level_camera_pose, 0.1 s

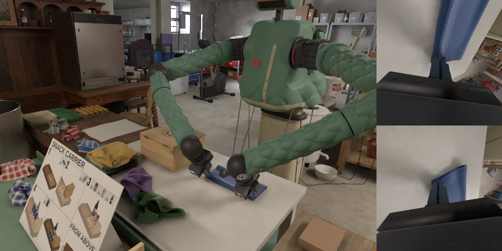R 102 591 984, 39 82 43, 55 -58 60, 3. L 263 590 838, 38 82 43, 55 -58 60, 3. Camera 616, 1 35 94, 100 -2 0
R525648496539582543555442560003 L566648459538582543555442560003

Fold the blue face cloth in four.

R526647496539582543555443561001 L566647460538582543555443561005
